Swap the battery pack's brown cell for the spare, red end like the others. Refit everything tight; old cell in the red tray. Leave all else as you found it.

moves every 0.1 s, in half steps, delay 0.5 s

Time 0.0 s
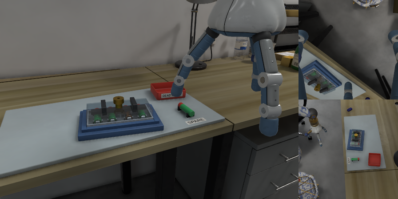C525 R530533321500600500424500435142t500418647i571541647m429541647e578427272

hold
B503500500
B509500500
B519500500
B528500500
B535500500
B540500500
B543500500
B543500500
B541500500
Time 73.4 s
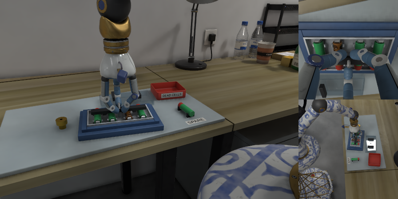C525 R480567378500600500404500527021t500488647i511506646m473516646e527450339

Rt500504500i496498500m504498500
Rt500505500
Rt500505500i496498500m504498500
Rt500505500i496497500m504498500
Rt500502500i498498500m500499500
Rt500504497i494496496m505497498
Rt500508494i489493492m510494495
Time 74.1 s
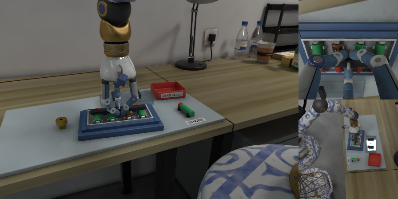C525 R480568378500600500404500527015t500491647i508505647m476514646e526450339

Rt500511493i486492490m514492494
R500498502i487492491
hold
hold
hold
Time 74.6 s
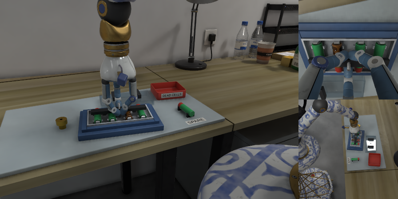C525 R480568378500600500404500527011t500493646i506504647m477513646e526450339

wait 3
R500484500
R498464500
R493442493
R482434482
R455456454
R430490427
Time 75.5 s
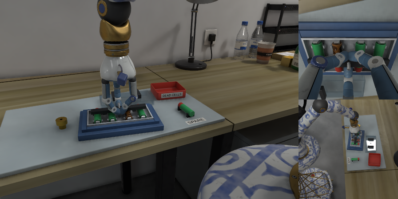C525 R480568378500600500404500527009t500494646i505504646m478513646e527450339

R418516414
R420532414
R427550423
R435564434
R459568459
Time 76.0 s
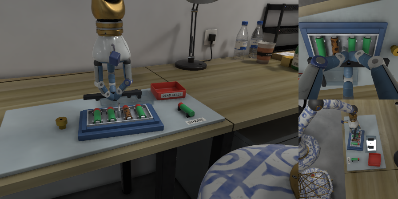C525 R473555371500600500404500527009t500494646i505504646m478513646e526445332

R480560480
R495544493
R500528498
R500512500
hold
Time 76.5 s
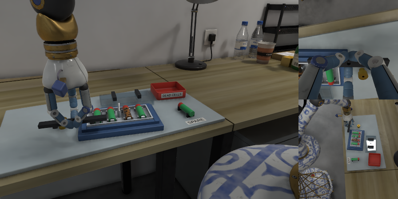C525 R455567351501600500404501527009t500494646i505504646m478513646e511453328

hold
hold
hold
hold
R502500500t500503497i494496495m509495497
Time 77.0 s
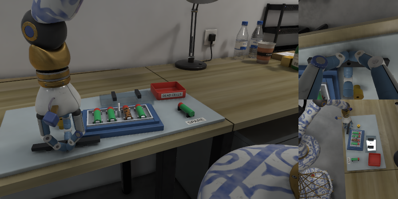C525 R453576350500600500404500527009t500494646i505504646m478513646e508457329

Rt500490500i507503499m504498499
Rt500481501i516509501m500500501
Rt500482501i517510501m499501501
Rt500485501i516511501
Rt500495500i507504500
Rt500499500i501501500
R500496500
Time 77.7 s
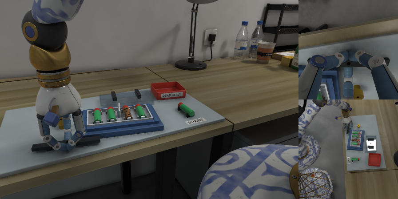C525 R453576350500600500404500527013t500490645i508503645m479512646e508457329

R500480500t500501500
R502464502500496500500
R511458511500476498500
R519460522500454496500
R528468532498428496500
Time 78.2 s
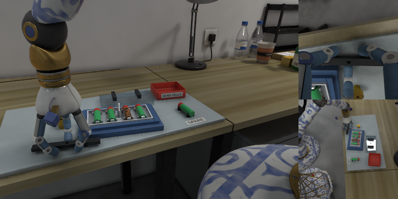C525 R453576350500600500404500527037t500473647i524513646m478513647e508457329

R534474536498408496500
R538482539499398494500
R539486541499396494500
R537490541497398494500
R538490539495398493500
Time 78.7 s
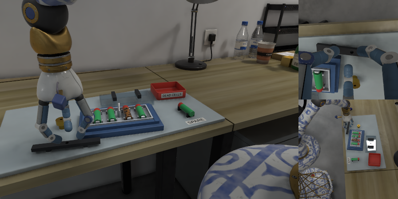C525 R456567353501600500400501504036t500474647i522513646m478513647e515452331

R538490539495396493500
R537488541495396495500e546508540
R537488541495398495500
R539490541493398493500
R539490541493398493500
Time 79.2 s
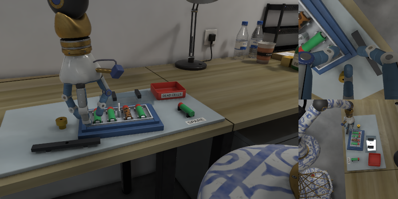C525 R466563363505600501437504422036t500474647i522513646m478513647e525452340

R538492539493402495500
R534496534495424495500
R527502529497450496500
R514502518498476496500
hold
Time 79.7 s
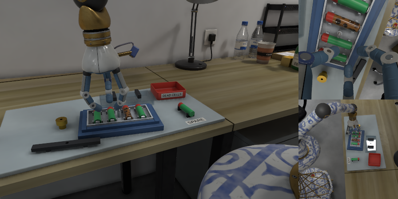C525 R476560374508600502527499404036t500474647i522513646m478513647e536454349

hold
R500500500500500500500t500504501i501500500m503498500
hold
Rt500504501
R500498498t500506500m503498501
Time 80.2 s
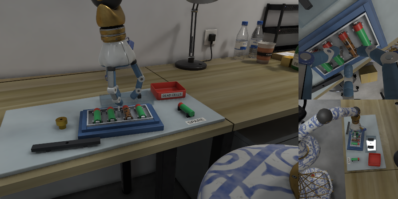C525 R482559382510599503569495428036t500474647i522513646m478513647e541456353

Rt500507499m503498500
Rm503498500
Rm504498499
Rm504498500
hold
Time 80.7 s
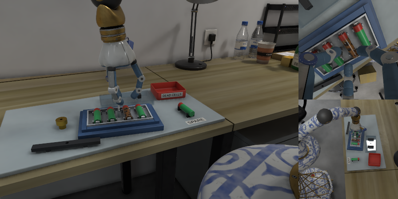C525 R482559382510599503569495428032t500478648i523513646m480512647e541456353

hold
Rm501499500
hold
R500504500
R498520500
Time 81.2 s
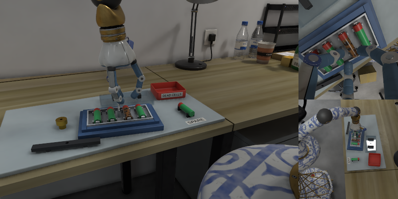C525 R482559381510599503569495428024t500484647i523513646m485509647e541456353

R496536500500498500500
R498542500
R500540500
R500534500
R500524500
R500512498
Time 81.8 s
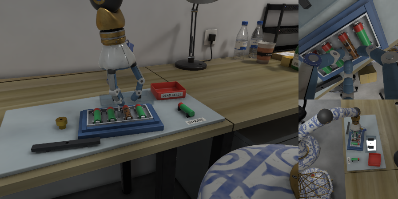C525 R482563381510599503570495428023t500484647i523513646m486508647e540458354

R500504500
hold
hold
R502502500t500503500i498499500m503498500
R502504500t500505500i496498500m505497500
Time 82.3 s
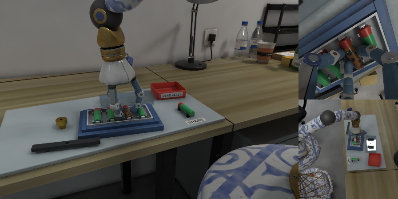C525 R482571381510599502570495429023t500484647i523513646m486508647e538462356

R502506500
R502510502t500501499i499500500m502499499
Rt500508495i489494495m510494493
Rt500515491i479488489m519489487
Rt500520488i473484483m525486481
Ri475485485
Rm523487483
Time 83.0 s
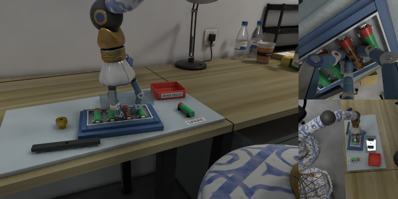C525 R482571381510599503570495429018t500487647i522513647m489506647e538462357

R502504500t500517490
R502504500500500498500
R500504500501500494500
R500504500503500488500
R498502500504500480500
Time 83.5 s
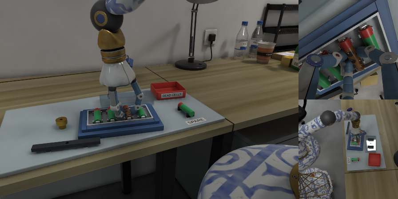C525 R482572381510599503570495429013t500490644i520512645m492504645e538462357

R496502498507502473500
R494504497508502469500
R494504497508500469500
R494504497508500469500
R496504498508500471500
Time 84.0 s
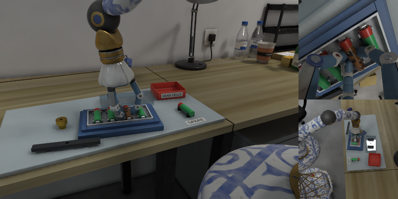C525 R482572381516599504570492429013t500490644i520512646m492504645e533463356

R496504498505500474500
R496504498504500480500
R498502500503500488500
R500500500
R502498500502500500500
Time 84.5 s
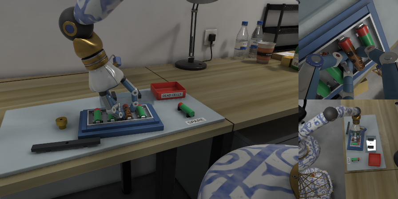C525 R481571381541591511565479427012t500490644i521512646m492504644e519470353

R502496500502500504500
R502496500
R502496500500500502500
R500498500
hold
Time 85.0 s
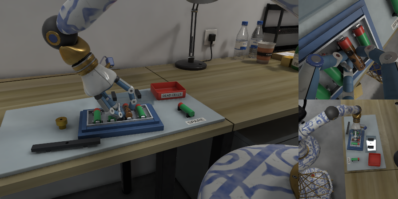C525 R482571381550585512563473427012t500490644i521511646m493503644e515473351

R500498500
R504494500500500504500
R506488501499500508500
R506486501499500510500
R506486501497500510500
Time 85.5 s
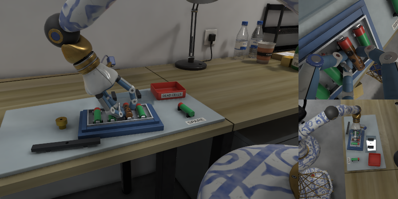C525 R482571381548587512564475427011t500490644i521511646m493503644e516472352

hold
R500494500
Rm520492485
hold
R502496500
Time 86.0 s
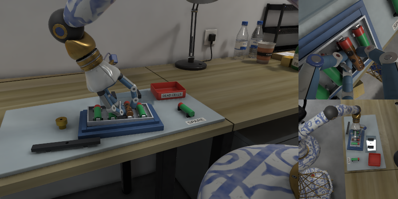C525 R483569382544589512565478427011t500491644i521512646m493502644e520468352

R502480500
R502462500500502500500
R505446507503508504500
R512442518507518509500i476484485m520492486
R524456533516542514500
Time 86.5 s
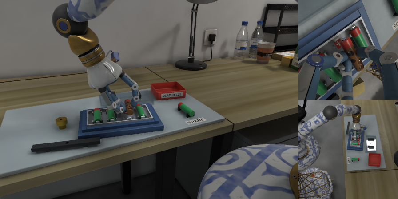C525 R483568382542590511565478427010t500491644i520512646m494501643e521468352

R534478548524568519500
R539496557528582519500
R541506559530590520500e531494510
R541510557530592520500
R543510558528594519500
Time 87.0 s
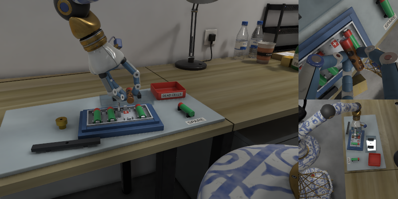C525 R485557384539591511558484420010t500491644i520512646m494501643e527460350

R541510557526594519500i476483485m520493486
R541512559524594519500
R541512557520596519500
R541510557518596518500
R541510557516596516500
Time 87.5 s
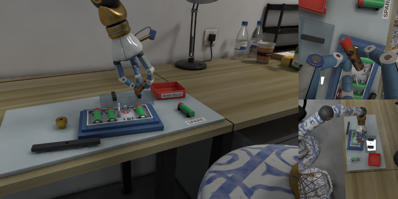C525 R495557399529595507485512402010t500491644i520512646m494501643e534458352

R541512557514596516500
R541512557512596516500
R541510557510596515500
R539512557508596515500
R540512555506592515500
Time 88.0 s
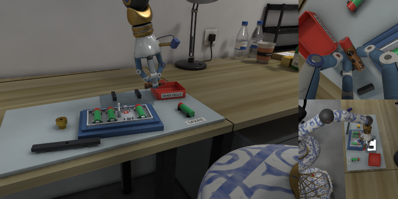C525 R505560415518598504413518454010t500491644i521512646m494501643e538461356

R536510549502570514500
R528506538501546512500
R515504522499522508500
hold
R500500500500500500500
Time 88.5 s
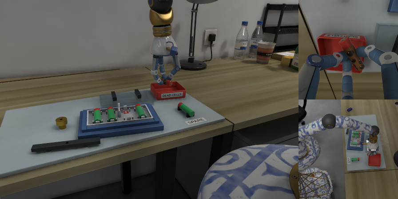C525 R515564430507600501409506540010t500491644i521512646m494501643e542468362

hold
R500502498
R497514496
R495526495i476483484m520494486
R496536498
